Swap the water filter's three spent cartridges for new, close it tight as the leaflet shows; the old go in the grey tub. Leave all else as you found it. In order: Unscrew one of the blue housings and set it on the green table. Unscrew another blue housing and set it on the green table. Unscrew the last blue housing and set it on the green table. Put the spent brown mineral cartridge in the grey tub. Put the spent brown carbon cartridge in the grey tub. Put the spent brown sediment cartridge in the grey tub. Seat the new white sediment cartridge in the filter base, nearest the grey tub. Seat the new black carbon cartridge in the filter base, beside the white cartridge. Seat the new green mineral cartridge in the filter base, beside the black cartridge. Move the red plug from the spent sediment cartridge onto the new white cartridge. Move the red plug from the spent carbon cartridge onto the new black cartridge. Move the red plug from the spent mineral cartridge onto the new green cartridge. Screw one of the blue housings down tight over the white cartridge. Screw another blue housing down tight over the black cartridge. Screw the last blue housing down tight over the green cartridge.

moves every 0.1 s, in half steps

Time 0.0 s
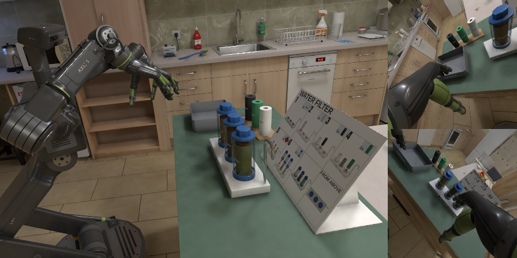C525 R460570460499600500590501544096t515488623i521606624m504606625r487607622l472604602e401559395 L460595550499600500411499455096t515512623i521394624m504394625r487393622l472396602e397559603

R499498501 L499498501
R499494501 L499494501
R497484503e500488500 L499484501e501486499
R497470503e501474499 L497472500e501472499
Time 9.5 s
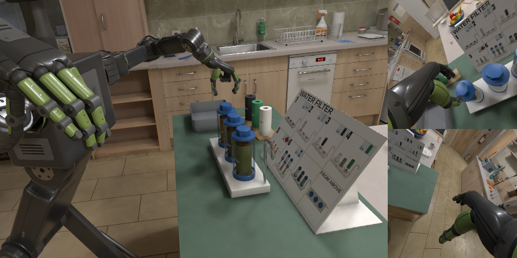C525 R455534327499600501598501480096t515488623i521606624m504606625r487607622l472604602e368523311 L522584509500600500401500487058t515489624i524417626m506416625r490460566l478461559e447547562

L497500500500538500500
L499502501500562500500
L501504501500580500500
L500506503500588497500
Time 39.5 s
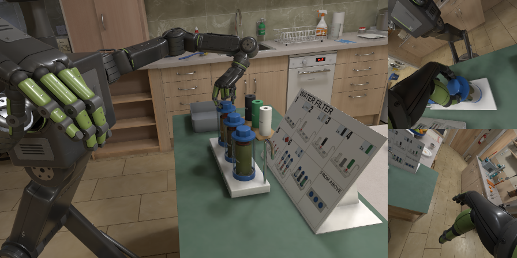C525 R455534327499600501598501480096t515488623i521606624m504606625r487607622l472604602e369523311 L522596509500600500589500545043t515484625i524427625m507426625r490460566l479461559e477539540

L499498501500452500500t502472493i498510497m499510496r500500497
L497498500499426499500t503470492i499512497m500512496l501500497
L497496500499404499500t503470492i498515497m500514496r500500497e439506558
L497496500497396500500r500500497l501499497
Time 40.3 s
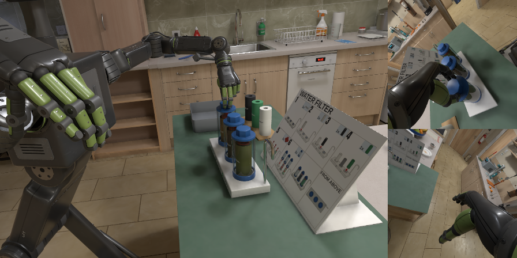C525 R455534327499600501598501480096t515488623i521606624m504606625r487607622l472604602e369523311 L522596509499600501476499597039t514481624i524428626m507427625r490460559l479460554e451544560

L499496501499408499500
L499496501499414499500
L499496501500416500500r499499498l500499499
L499498501500418500500
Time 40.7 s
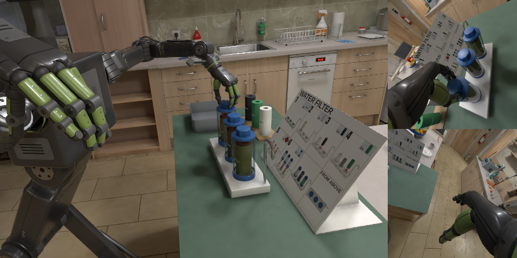C525 R455534327499600501598501480096t515488623i521606624m504606625r487607622l472604602e369523311 L522596509499600500421499561039t514480624i524427626m506426625r490459557l479460552e440548565

L499498501500418500500
L496498501500418500500
L497498503501416501500t504472492i498516496r500498499l500499499
Re500500500 L497498503501410501500e549472481
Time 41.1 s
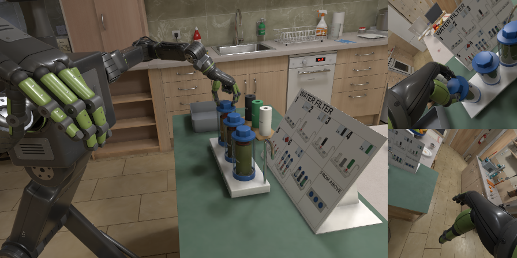C525 R455534327499600501598501480096t515488623i521606624m504606625r487607622l472604602e369523311 L522596509499600499400499504038t515480624i524427626m506426625r490458556l478459551e442547564

L497498503501404501500
L497498503503398503500
L496498501503394503500
L496500501501394501500e590460435
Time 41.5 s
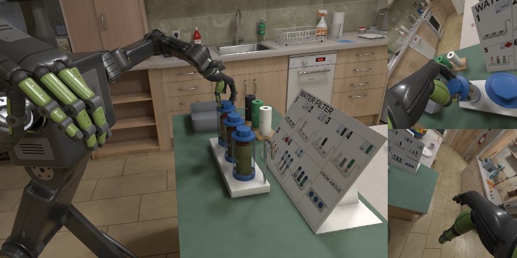C525 R455534327499600501598501480096t515488623i521606624m504606625r487607622l472604602e369523311 L522595509500600499425499434039t516480624i524427626m506427625r490457556l478458551e458539556

L496500504500394503500
L496498504501392504500t501472493
L494500503501392504500e562480438
L497500500499394501500e548466440
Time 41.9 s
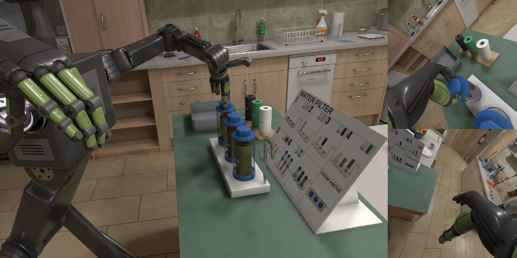C525 R455534327499600501598501481096t515488623i521606624m504606625r487607622l472604602e369523311 L522595509500600500496500400039t516481624i524428625m506427625r490457556l478458551e474534542

L499500501499402501500e535466448
L499500501500422503500
L499498501500448500500t501471492m500513496
L497496503500474500500e506496491
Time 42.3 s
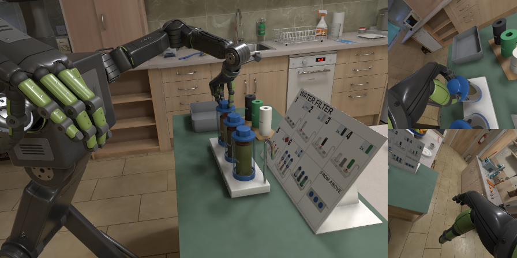C525 R455534327499600501598501481096t515488623i521606624m504606625r487607622l472604602e369523311 L522595509500600500553500415039t515481625i524428625m506427625r490457556l478458551e479530534

L497494503
L499492501
L499490501
hold
